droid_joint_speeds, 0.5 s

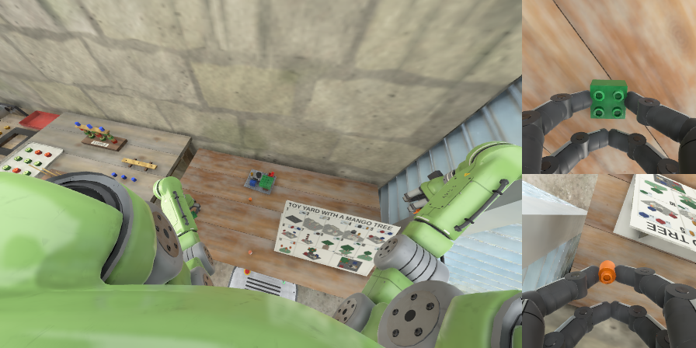R joints 32 -5 80 43 106 163 -37, 455 -434 337, 0 0 -100, -36 93 0, 9, tips 18 -14 146, 18 11 145, -18 6 143, -18 -4 143. L joints 46 -27 47 69 35 -109 -48, 300 432 71, -1 1 -100, -80 60 1, 25, tips 19 19 146, 18 -21 146, -18 -5 141, -18 5 140. Torso joints 788. Base. Camera 99 17 900, 52 14 -85, 25 -97 0

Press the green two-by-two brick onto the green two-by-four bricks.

[0.00, -0.02, 0.10, -0.12, 0.12, -0.13, 0.12, 1.00, 0.000, 0.000, 0.000, 0.000, 0.000, 0.000, 0.000, 0.000, 0.000, 0.000, 0.000, 0.000, -0.78, 0.26, 0.14, -0.29, 0.09, -0.16, 1.29, 0.92, 0.000, 0.000, 0.000, 0.000, 0.000, 0.000, 0.000, 0.000, 0.000, 0.000, 0.000, 0.000, 0.000, 0.000, 0.000, 0.000]
